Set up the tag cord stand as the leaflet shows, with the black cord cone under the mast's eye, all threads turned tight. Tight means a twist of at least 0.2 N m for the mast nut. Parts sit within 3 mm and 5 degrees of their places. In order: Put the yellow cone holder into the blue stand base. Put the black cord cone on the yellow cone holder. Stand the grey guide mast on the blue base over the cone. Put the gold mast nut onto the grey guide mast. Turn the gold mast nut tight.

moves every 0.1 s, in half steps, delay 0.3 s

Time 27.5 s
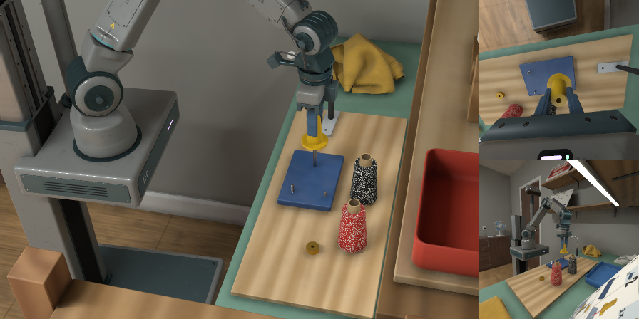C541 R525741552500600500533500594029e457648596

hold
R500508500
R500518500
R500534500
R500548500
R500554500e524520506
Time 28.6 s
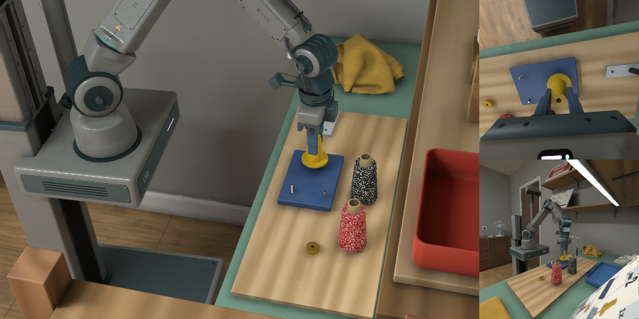C541 R525755552500600500534500594029e463652597

hold
hold
hold
R500500500500500500523
hold
hold
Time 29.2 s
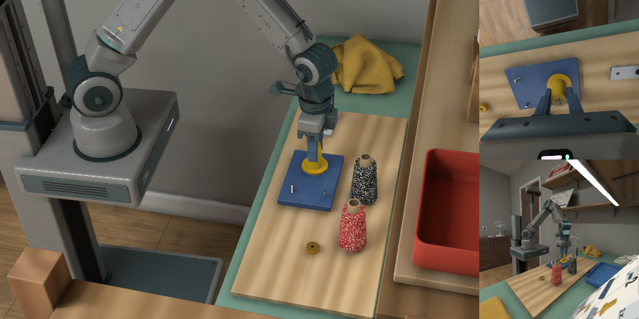C541 R525758552500600500534500594029e465654596

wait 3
R500492500
R500480500
R503462497
R507446493500500500504
R522438479
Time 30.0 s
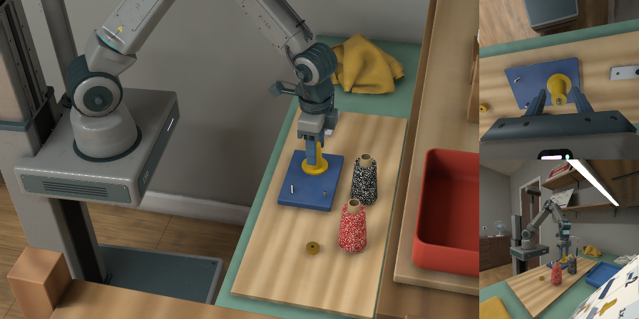C541 R525758552500600500534500594052e465654596

R537436466500500500507
R557444447
R571454435500500500506
R578468431e563554455
R574478435500500500503
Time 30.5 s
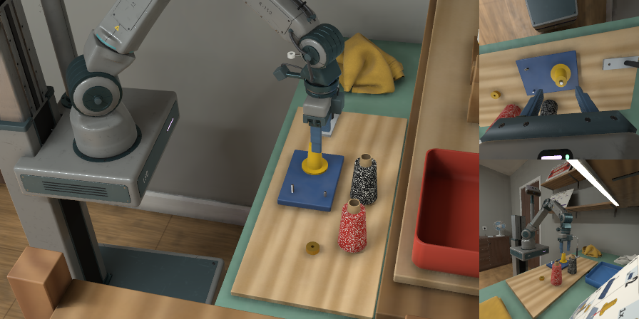C541 R530745548500600500533500594063e463652594

R558492450
R540502463
R521506481
R508506494
R501504499
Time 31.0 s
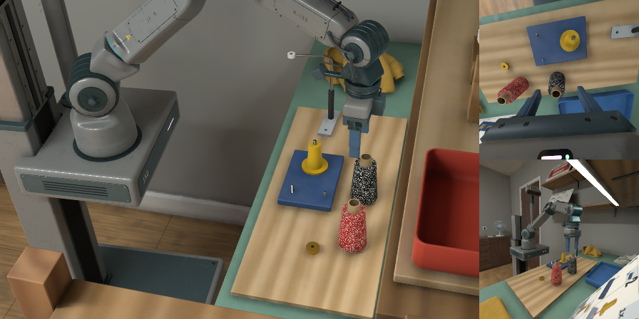C541 R547737533499600500533500594072e476664583

hold
R500502500
hold
hold
hold
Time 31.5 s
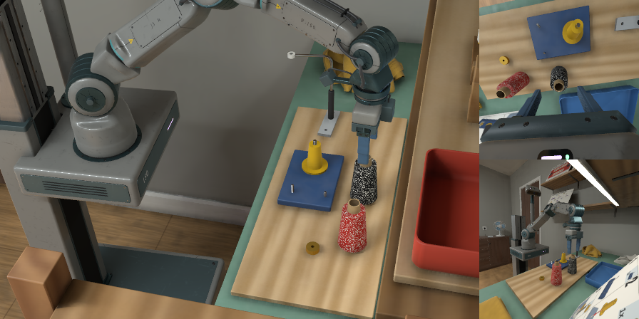C541 R550738530500600500533500594072e479667580

R499510499
R499522499
R499540499
R499554501
R499558501
R499552501
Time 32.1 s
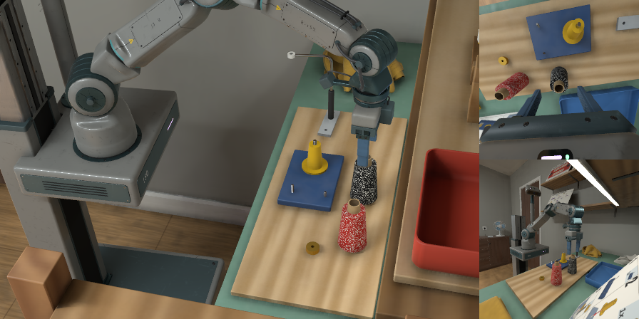C541 R550740530500600500534500594072e479668580

R499536499
R500520500
R500508500
hold
hold
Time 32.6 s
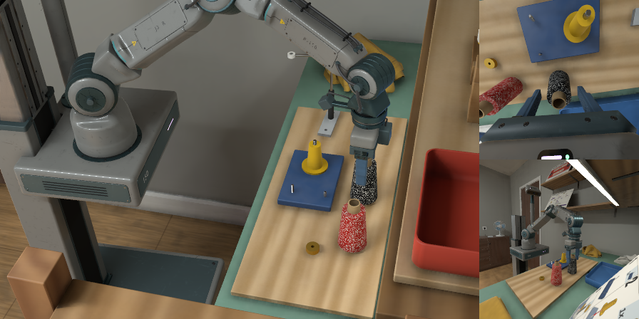C541 R550753530500600500533500594072e481671580

R500498500500500500468
hold
hold
hold
hold
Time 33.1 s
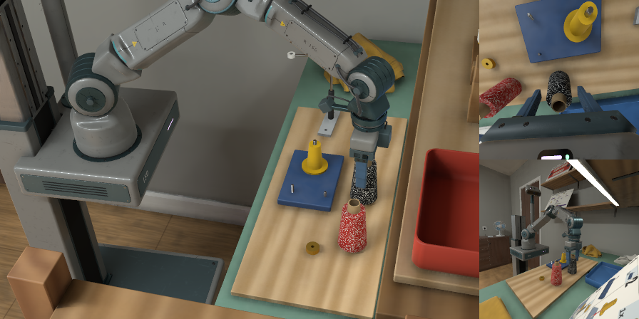C541 R550754530500600500534500594067e482671580

hold
R500492500
R497480503
R489458509e485480513
R481438518e475468521
R470420527
R462410535
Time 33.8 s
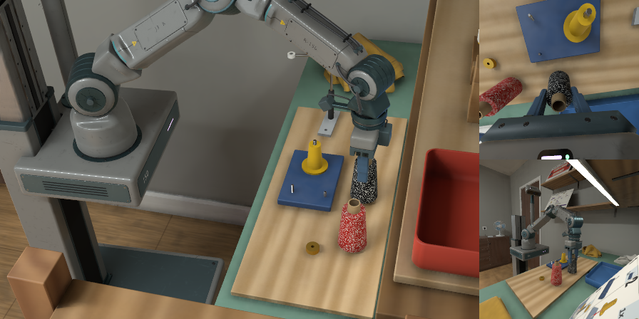C541 R550752530500600500533500594047e481670580

R449416543
R441430552
R436454558
R434474559
R444496552e443462532
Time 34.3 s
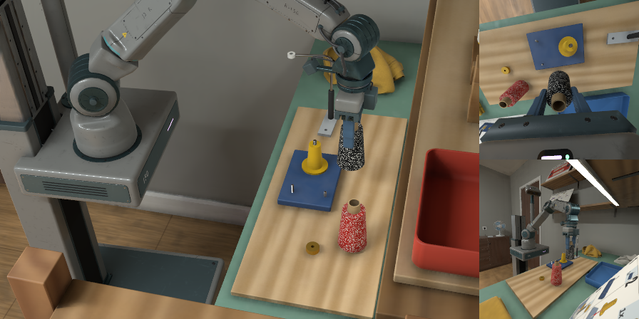C541 R541733538500600500533500594047e470658587

R456506538e458476524
R477510522
R490508507
hold
R500502500
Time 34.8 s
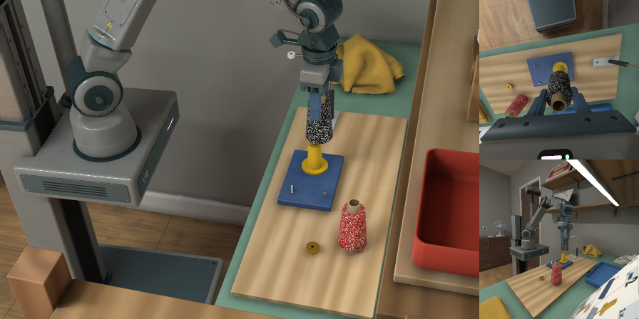C541 R527727551500600500533500594047e454646595

hold
hold
R500506500
R500516500
R499530501
R500540500
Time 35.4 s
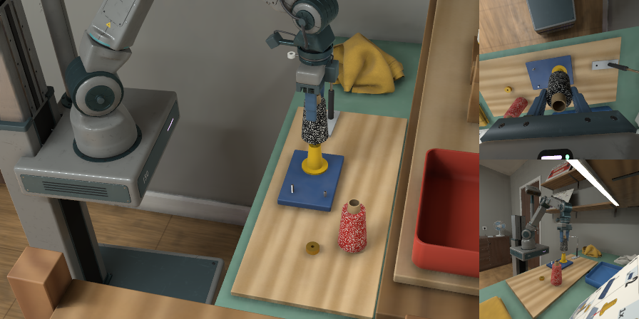C541 R525729552500600500533500594047e453646596

R500548500
R500550500
R500550500
R500546500
R500536500
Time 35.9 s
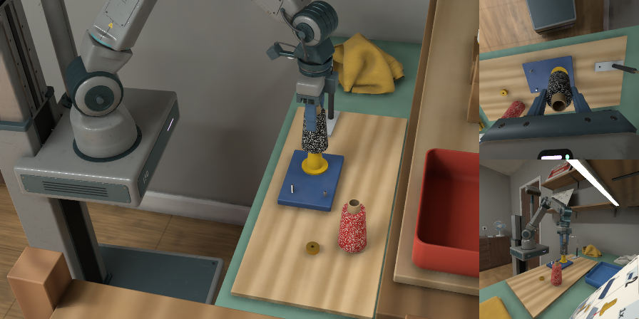C541 R525737552500600500533500594046e456647596

R500526500
R500514500
hold
hold
hold
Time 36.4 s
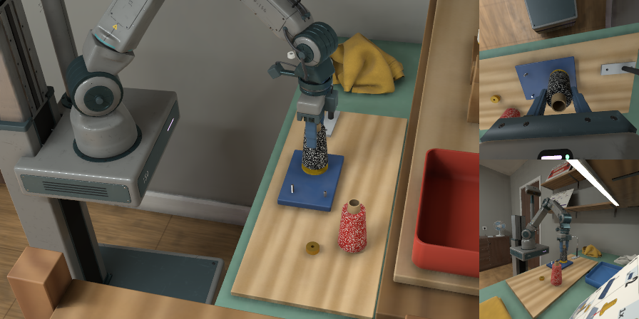C541 R525747552500600500533500594047e460650596

R500500500500500500525
hold
hold
hold
hold
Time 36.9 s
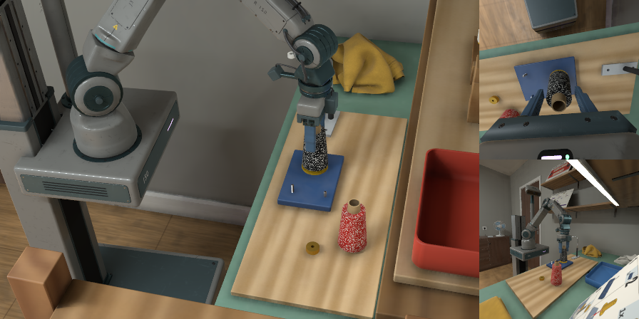C541 R525748552500600500533500594072e460650596

hold
R500490500
R499478501
R500454503
R502432510500498500493e475482507
R506412522500496500500e466480510
R510402542500492500485e462478511
R515406563500490500500e465482514
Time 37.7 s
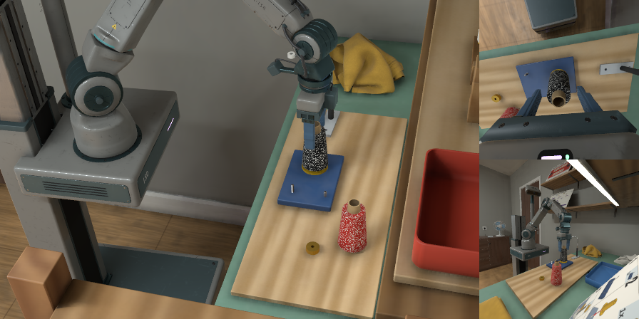C541 R525744552500600500533500594072e458649596

R521420583500486500490e472488521
R528446605500486500500e484496529
R531470619501486501492
R533490623501486501500
R531502616500488500496
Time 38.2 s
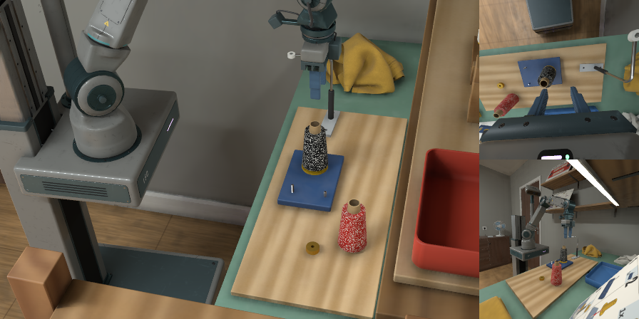C541 R528721565501600500526500596045e449644599

R523508595500490500500
R517512567500492500500
R510512536
R503510514
R500506503
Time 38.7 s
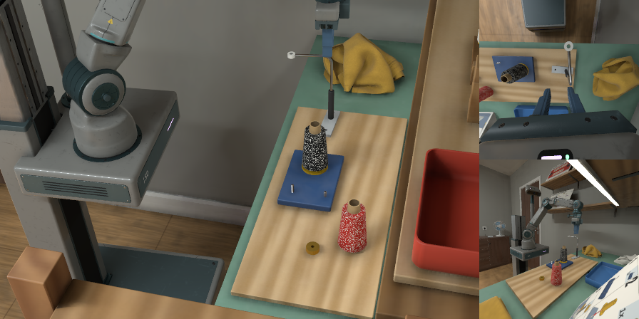C541 R535718594500600499515501599033e450646608

R500504500
hold
hold
hold
R500508500
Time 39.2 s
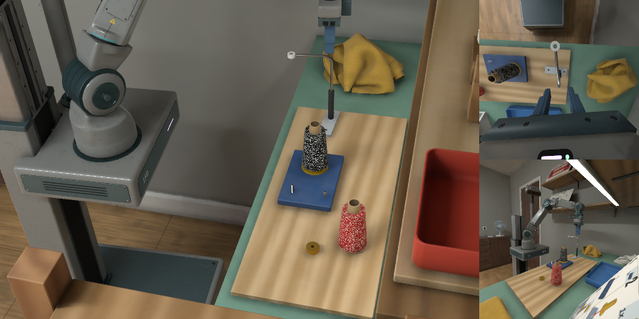C541 R537720599500600500513500599033e451647610

R501518499
R501534499e507508510
R501544499e509510511
R500548500e509510511
R499542499
R499530499
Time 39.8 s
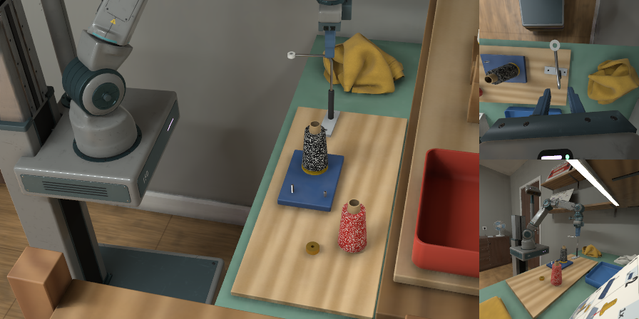C541 R537723598500600500513500599033e451648610

R500514500
hold
hold
R500500500500500500467
hold
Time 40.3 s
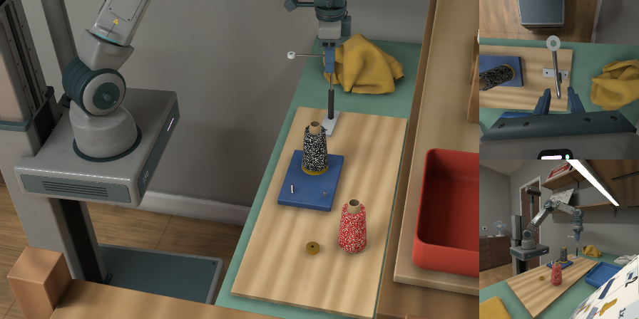C541 R537733599500600500513500599033e453650612

hold
hold
hold
hold
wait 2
R500492497500502500500
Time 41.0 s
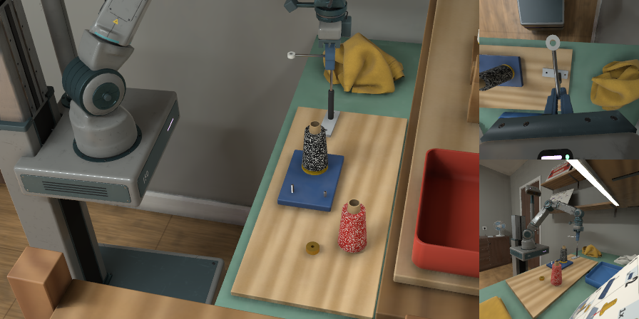C541 R537733599500600500513500599006e453650612

R504482490500506500500
R514470470500514500500
R526462448500526500500
R542460419500540500500
R551462398499550499500
R555466385500558497500
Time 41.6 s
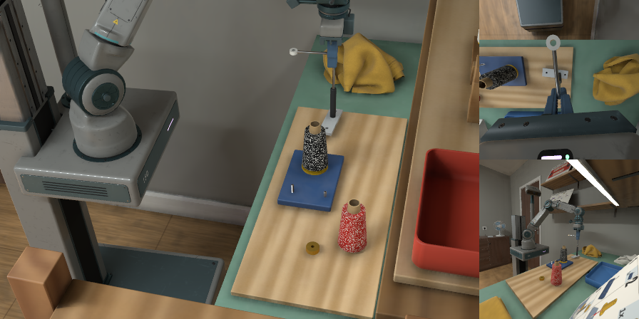C541 R539729595500600500520500598006e454650611

R551470381500560497500
R536476376499560499500e560544444
R518484372499560499500e549536442
R497490371500560500500e532526442
R475494374500560500500
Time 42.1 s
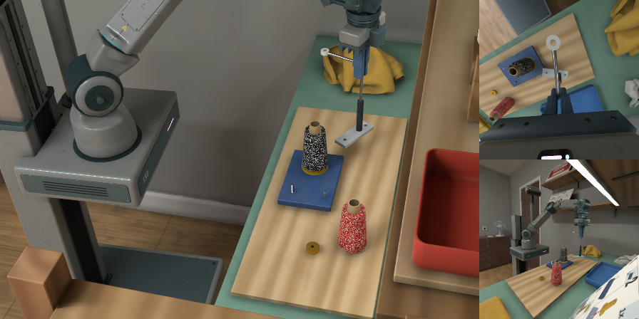C541 R552720568500600500563500578006e468658601

R452498390499560499500
R430498413499560499500
R406496445500558500500
R394500467500556500500e453456530
R403504487500546500500
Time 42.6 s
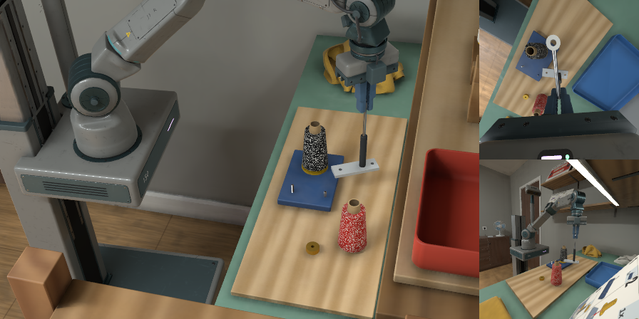C541 R547719537500600500594500534006e475663587

R425506496499532501500
R457508499500518503500
R484506499501508501500
R496502499
R497500500
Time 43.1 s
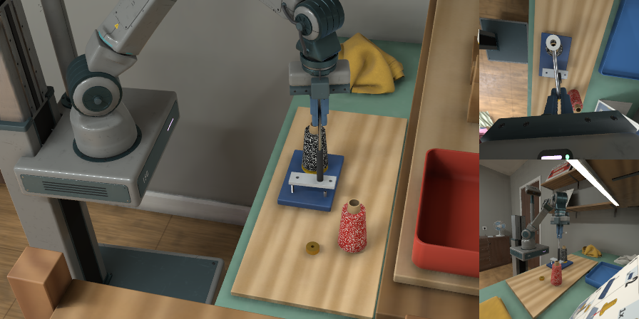C541 R525720530501600499600499495006e464653593

R497500500
hold
R500500500
hold
hold
hold
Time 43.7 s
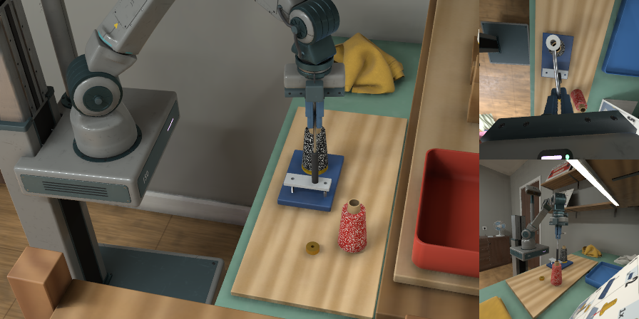C541 R524721530500600500600500493006e463652593

R499500499
R499502499
R499506499
R500508500
R500510500
R500508500
R497508500
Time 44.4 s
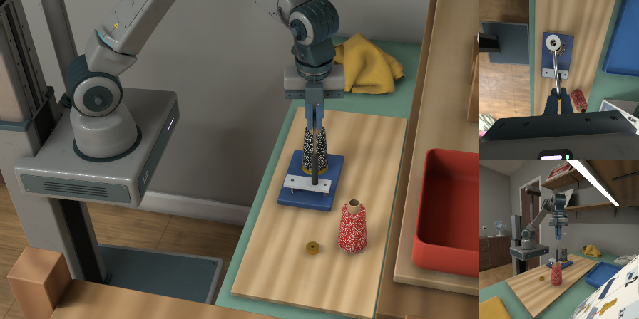C541 R524722530500600500600500493006e464653593

R499508501
R500510500
R500510500
R500510500
R500508500
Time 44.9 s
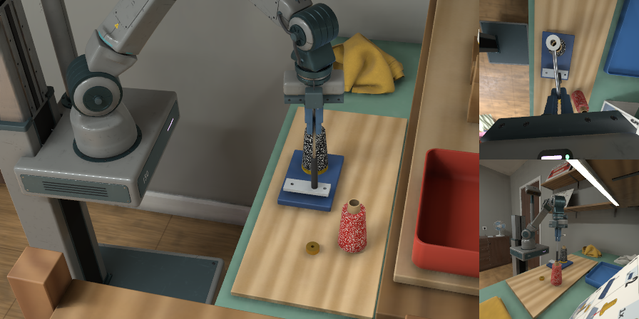C541 R523725530500600500600500493006e464653594

R500508500
R500508500
R499506501
hold
R499500499
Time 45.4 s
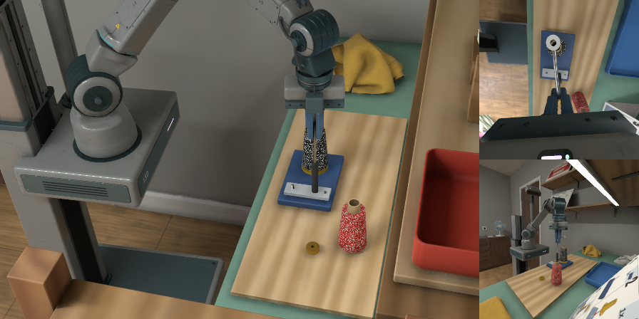C541 R524728530500600500600500493006e465654594

hold
hold
R500500500
R500502500500500500526
hold
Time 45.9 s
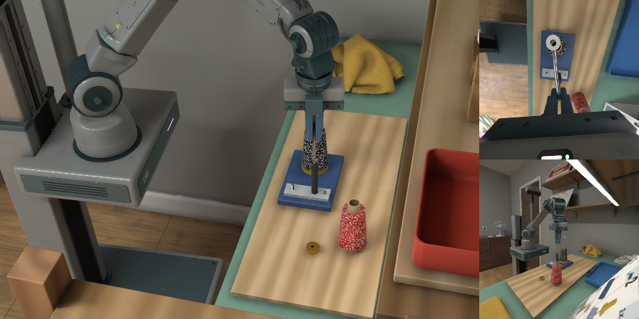C541 R523728530500600500600500493006e465654594

hold
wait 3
R500490500
R500480500
R501468496497496500500
R504466490497488500503
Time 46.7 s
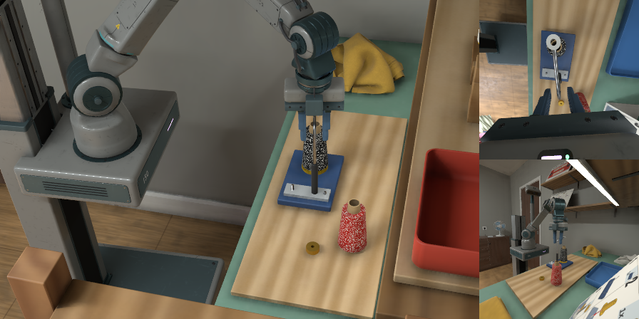C541 R523729530500600501600500493032e465654594

R509480478497472500500
R513500466494458500500
R518524451493444499500e517512472
R521542445490434499503
R518554443491428497500
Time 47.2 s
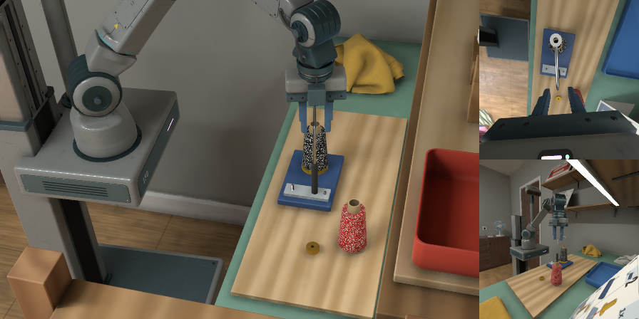C541 R524722528500600499600500502035e464653592

R513556444491428495500
R505556445493428493500
R498558446491428492504
R491558448491428492500
R484558452494428492500e492500449
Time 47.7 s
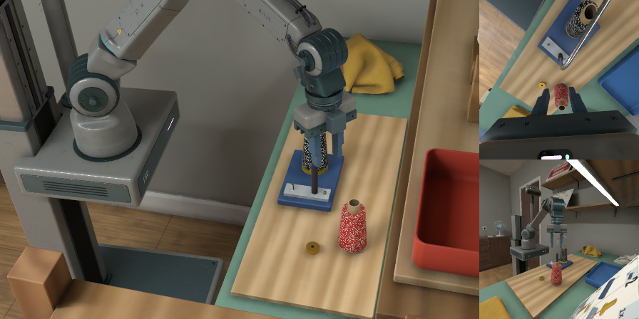C541 R529733515505600493583500556038e468656582

R480558457495428490500
R476560458497428492503
R472556463498432490500
R473554467500438492500
R479548475500450492500
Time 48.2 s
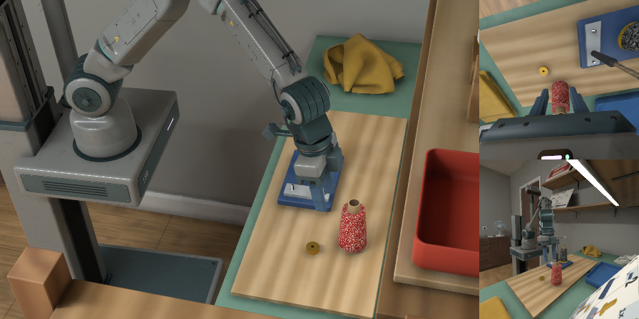C541 R527748502517598495533500595042e466656569

R485540481500464494500
R491524492500482497500
R497512497500492500500
hold
R500504500500500500500
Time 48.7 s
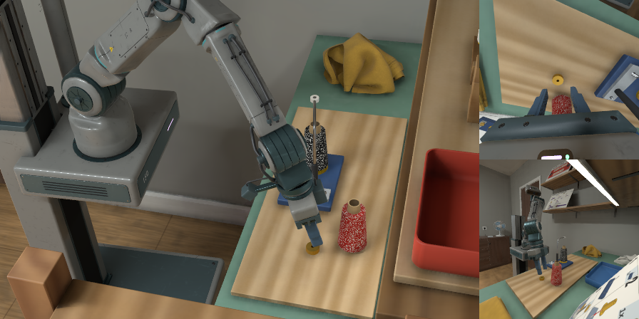C541 R521761494525597504484500599045e463658553

hold
hold
hold
R500508500
R500518500
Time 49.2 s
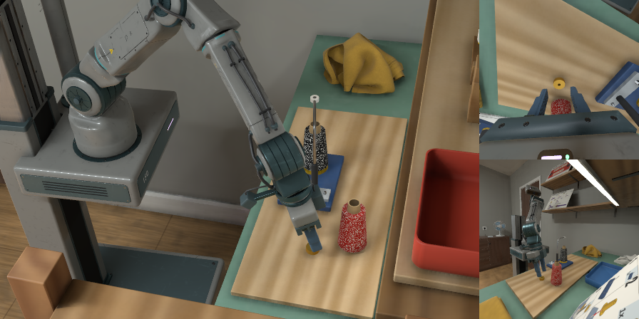C541 R521763494525597505481500598045e463659552

R500532500
R500536500
R499530501
R500516500e507508501
hold
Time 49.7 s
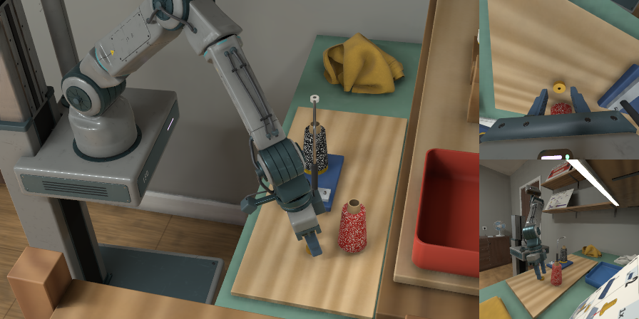C541 R521767494525597505481500598045e464660551

hold
hold
R499500501500500500475
hold
R500500500
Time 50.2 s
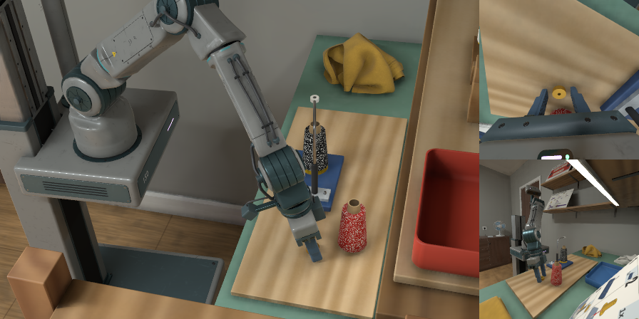C541 R521770494525597505481500598045e466662550

hold
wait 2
R500492503500498500500
R497482509500496500500
R494468530500484500500
R489458553500472500500
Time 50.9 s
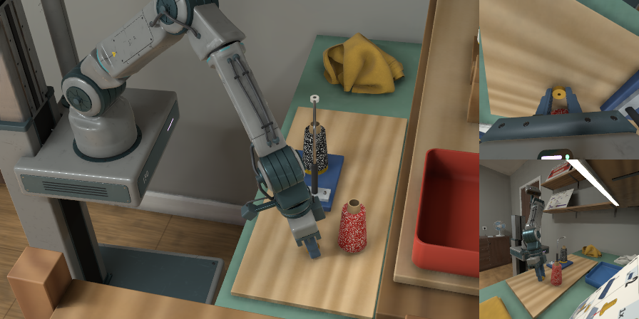C541 R521770494525597505481500598025e466662550

R483454583500456500500
R478458606500442500500
R475468618501436501500
R476478617501438501500
R480492596501450501500e476474535
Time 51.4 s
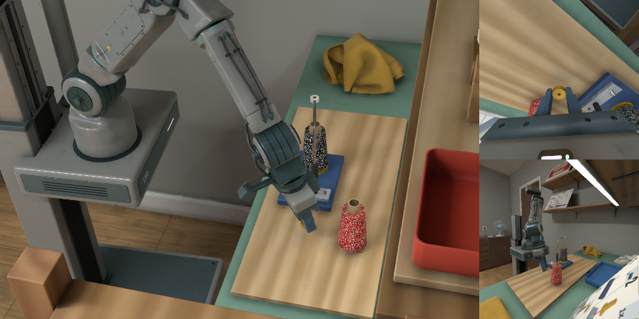C541 R518761507523597510458500591025e460655555

R484500570500462500500
R492506539500478500500
R496504516500490500500
R499504504
hold
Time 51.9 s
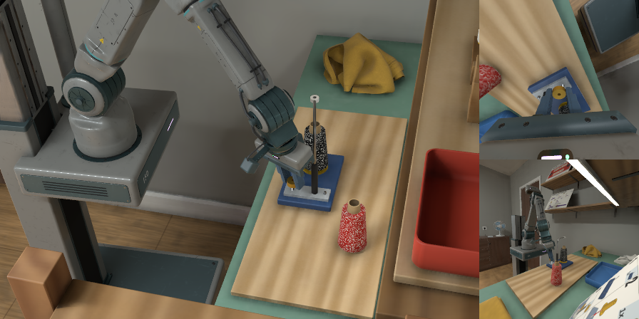C541 R512758531516597519423500564025e451646564

hold
R500500500
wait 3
R500502503
R500504503
R500506503
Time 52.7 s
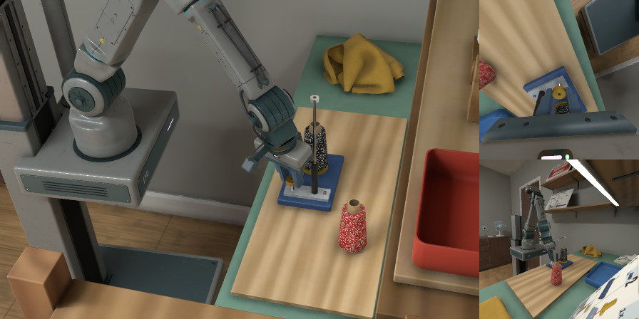C541 R512759532516597519422500562025e451646564

R500506500
R500508500
R500510500
R500510500
R500510500
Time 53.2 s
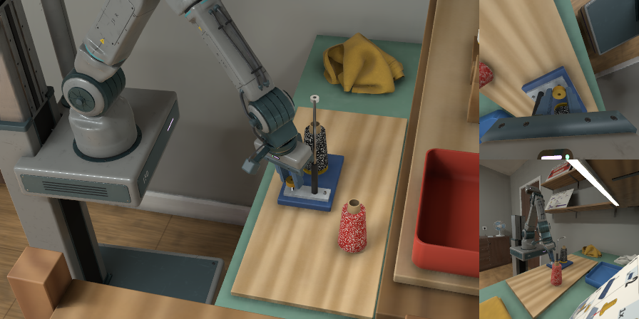C541 R512760533516597520422500562025e452646564

R500510500
R500508500
R500506500
R499506499
R500500500
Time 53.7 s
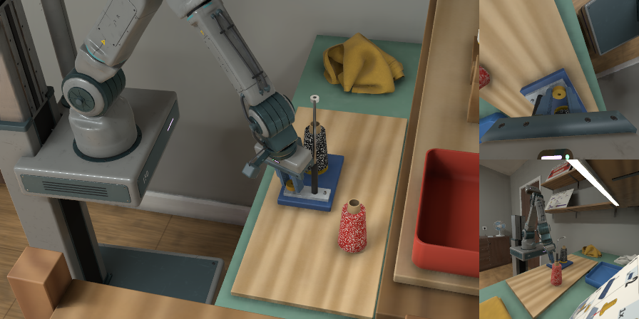C541 R512763533516597519422500562026e453647563

hold
hold
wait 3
R500500500500524500500
R500500500500552500500
R500500500500584500500
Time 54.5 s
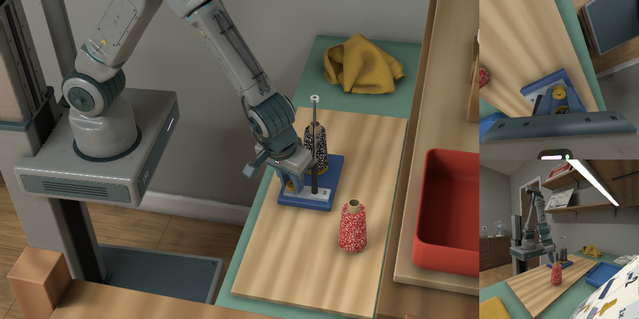C541 R512763533516597520422500562025e453647563

R499500501500606500500
R499500501500620500500
R499500501500624500500e513496575
R499500501500624500500
R499500504501618499500
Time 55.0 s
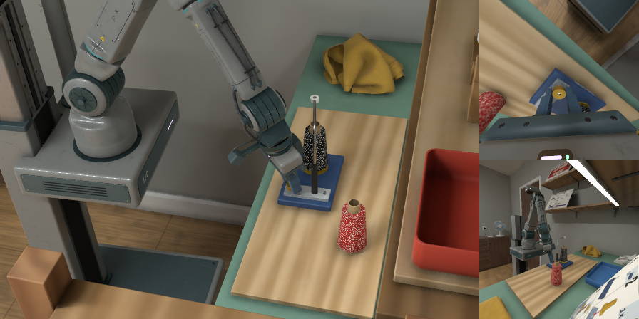C541 R512763533524597509464500593025e451645569

R499500504501594499500
R499498504501560499510
R499498504503510500508
R499498501501462501500e485490469
R500500497501420501500
